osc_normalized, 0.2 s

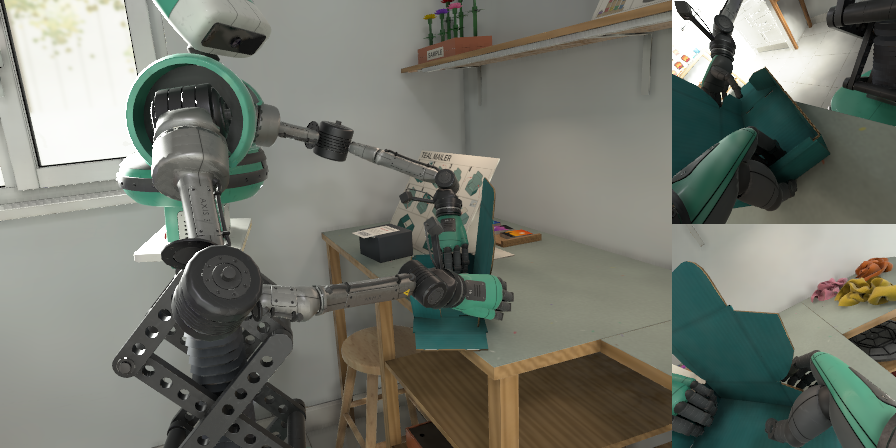R 502 -141 55, 20 85 -49, 96 -27 -6, 53, tips 15 13 124, 21 81 125, 4 81 125, -12 81 122, -28 83 109. L 506 76 19, 4 12 -99, 30 94 12, 14, tips 15 -32 124, 21 -60 126, 4 -62 126, -13 -62 122, -27 -65 109. Base. Camera 180 -1002 422, 7 97 -23, 99 -9 -9

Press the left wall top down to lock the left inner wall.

[-0.046, 0.024, -0.002, 0.000, 0.000, 0.000, -0.10, 0.000, 0.000, 0.000, 0.000, 0.000, 0.000, 0.000, 0.000, 0.000, 0.000, 0.000, 0.000, 0.000, 0.000, 0.000, 0.000, 0.000, 0.000, 0.000, 0.000, 0.000, 0.64, 0.000, 0.000, 0.000, -0.003, -0.008, -0.002, 0.000, 0.000, 0.000, 0.000, 0.000, 0.000, 0.000, 0.000, 0.000, 0.000, 0.000, 0.000]
